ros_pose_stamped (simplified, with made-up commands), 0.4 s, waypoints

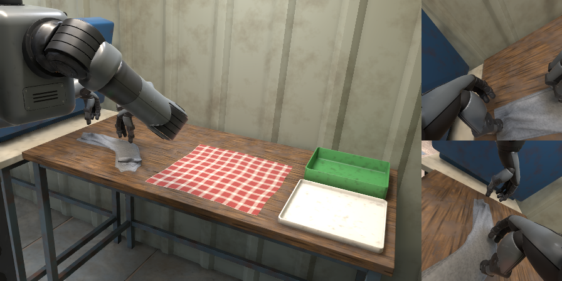R 477 146 52, 0 -1 -100, 19 98 -1, 50, tips 17 14 123, 27 80 124, 6 80 124, -16 80 121. L 440 316 86, -2 -1 -100, -80 -59 2, 46, tips 17 -15 123, 26 -78 124, 6 -78 124, -15 -78 121. Base. Camera -339 -950 587, 71 59 -37, 66 -75 6
right_pose: {position: {x: 0.4771, y: 0.1463, z: 0.0517}, orientation: {x: -0.093, y: -0.996, z: 0.007, w: 0.000}}
right_gripper: {position: 0.0501}
right_thumb: {thumb_x: 0.0169, thumb_y: 0.0136, thumb_z: 0.1233}
right_index: {index_x: 0.0266, index_y: 0.0801, index_z: 0.1245}
right_middle: {middle_x: 0.0056, middle_y: 0.0804, middle_z: 0.1243}
right_ring: {ring_x: -0.0156, ring_y: 0.0802, ring_z: 0.1208}
left_pose: {position: {x: 0.4398, y: 0.3159, z: 0.0865}, orientation: {x: 0.893, y: -0.450, z: -0.007, w: 0.009}}
left_gripper: {position: 0.0462}
left_thumb: {thumb_x: 0.0167, thumb_y: -0.0154, thumb_z: 0.1230}
left_index: {index_x: 0.0264, index_y: -0.0780, index_z: 0.1243}
left_middle: {middle_x: 0.0056, middle_y: -0.0783, middle_z: 0.1243}
left_ring: {ring_x: -0.0154, ring_y: -0.0779, ring_z: 0.1207}
base: {forward: 0.0000, left: 0.0000, turn_left: 0.000}

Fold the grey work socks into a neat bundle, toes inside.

right_pose: {position: {x: 0.4797, y: 0.1479, z: 0.0217}, orientation: {x: -0.086, y: -0.996, z: 0.007, w: 0.000}}
right_gripper: {position: 0.0503}
right_thumb: {thumb_x: 0.0170, thumb_y: 0.0136, thumb_z: 0.1233}
right_index: {index_x: 0.0262, index_y: 0.0803, index_z: 0.1245}
right_ring: {ring_x: -0.0152, ring_y: 0.0798, ring_z: 0.1208}
left_pose: {position: {x: 0.4393, y: 0.3158, z: 0.0869}, orientation: {x: 0.893, y: -0.450, z: -0.007, w: 0.009}}
left_gripper: {position: 0.0463}
left_thumb: {thumb_x: 0.0168, thumb_y: -0.0152, thumb_z: 0.1230}
left_index: {index_x: 0.0262, index_y: -0.0782, index_z: 0.1243}
left_middle: {middle_x: 0.0056, middle_y: -0.0784, middle_z: 0.1242}
left_ring: {ring_x: -0.0152, ring_y: -0.0782, ring_z: 0.1207}
